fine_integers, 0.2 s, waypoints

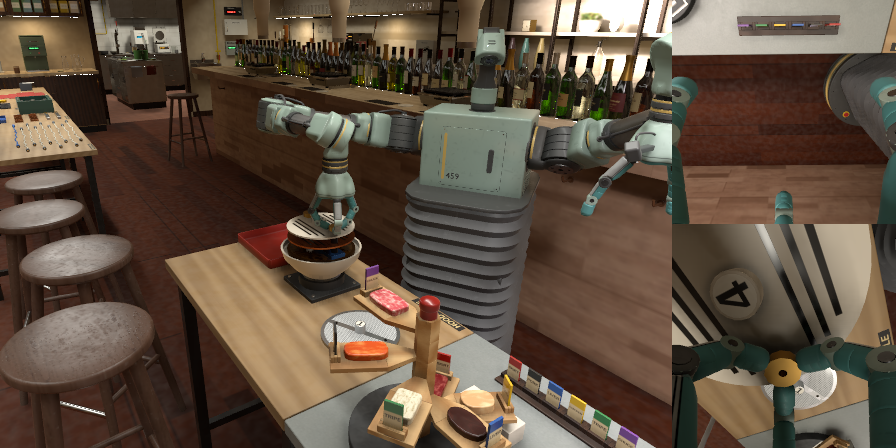R 407 -243 956, 0 0 -100, -8 100 0, 24, tips 0 -21 132, 17 9 132, -17 10 132. L 527 364 1141, 0 0 -100, 0 -100 0, 142, tips 0 82 147, 71 -41 147, -71 -41 147. Base. Camera 1375 259 1411, -82 -43 -37, -46 89 0
40724,-24290,95611,-1319,31385,35,2428,0,-2133,13178,1674,935,13205,-1720,1003,13201,52673,36373,114079,31404,10,-22,14210,0,8200,14657,7110,-4104,14653,-7109,-4104,14653,0,0,0

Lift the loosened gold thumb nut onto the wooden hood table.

40744,-24256,95613,-1314,31401,45,707,0,-1387,12834,716,463,12566,-720,403,12502,52670,36379,114076,31387,10,-30,14210,0,8201,14657,7110,-4104,14653,-7109,-4105,14653,-4,1,2
